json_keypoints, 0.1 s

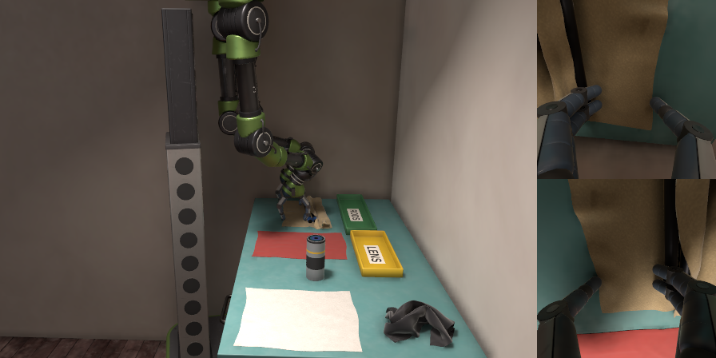R 307 4 818, 4 -1 -100, 97 -25 4, 70, tips 0 -44 145, 12 43 147, -12 44 146. L 339 184 818, 4 -1 -100, -97 25 -4, 66, tips 0 41 146, 12 -42 147, -12 -42 147. Base. Camera -136 -1674 1491, 19 94 -28, 98 -20 -1
{"right": {"points": [302.8, 4.8, 937.7, 263.9, 15.0, 816.1, 351.0, -7.3, 819.6], "thumb": [0.0, -43.5, 145.4], "index": [11.5, 43.5, 146.5], "middle": [-11.5, 43.7, 146.3]}, "left": {"points": [335.1, 185.2, 938.2, 297.8, 194.9, 816.8, 380.9, 173.4, 819.9], "thumb": [0.0, 41.3, 146.0], "index": [11.5, -41.7, 146.6], "middle": [-11.5, -41.6, 147.0]}, "base": [0.0, 0.0, 0.000]}

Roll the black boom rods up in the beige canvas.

{"right": {"points": [302.4, 4.7, 935.5, 265.2, 14.4, 813.5, 350.8, -7.7, 817.8], "thumb": [0.0, -41.5, 145.4], "index": [11.5, 43.9, 146.6], "middle": [-11.5, 44.1, 146.3]}, "left": {"points": [334.9, 185.5, 936.2, 297.7, 195.2, 814.4, 382.3, 173.2, 818.2], "thumb": [0.0, 41.9, 146.5], "index": [11.5, -41.3, 146.4], "middle": [-11.5, -43.4, 147.5]}, "base": [0.0, -0.2, 0.000]}
